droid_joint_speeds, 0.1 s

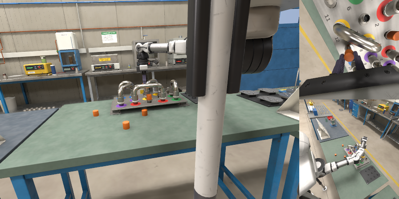R joints 12 94 -90 54 -87 93 -41, 887 175 113, 0 0 -100, -99 12 0, 28. Torso joints 672. Base. Camera -150 311 313, 95 -15 -29, -17 -98 -6

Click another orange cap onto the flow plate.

[-0.01, -0.03, -0.02, -0.01, -0.02, -0.03, 0.00, 0.85, -0.001, 0.000, 0.000, 0.00]
